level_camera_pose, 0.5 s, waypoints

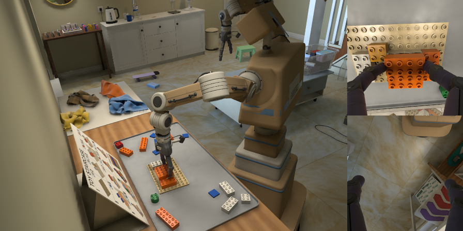R 279 542 1652, 0 100 0, -57 0 -82, 126, tips 0 -74 146, 0 74 147. L -89 758 886, 0 100 0, 36 0 -93, 57, tips 0 36 146, 0 -37 146. Base. Camera 814, -4 50 87, 100 8 0
R570635663500600500443500418126t500500500i500500500 L478689472500600500536500407057t500500500i500500500 B500500500

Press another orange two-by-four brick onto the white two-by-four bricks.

R570636663500600500443500418126 L478693472500600500536500407042t500470491i500542485
